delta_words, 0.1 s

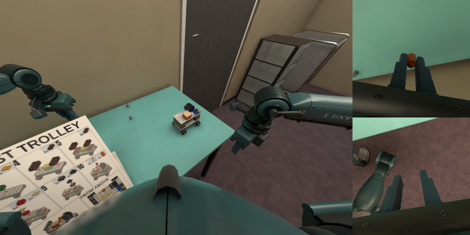R 226 385 222, 1 100 0, 80 -1 60, 30. L -453 367 358, -2 98 17, -99 0 -13, 15. Base. Head -3 46. Camera 498, 0 72 70, 100 0 0

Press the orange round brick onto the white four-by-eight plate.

R right 0 L right 35 up 13 away 2 cw 7 close 15 B500500500
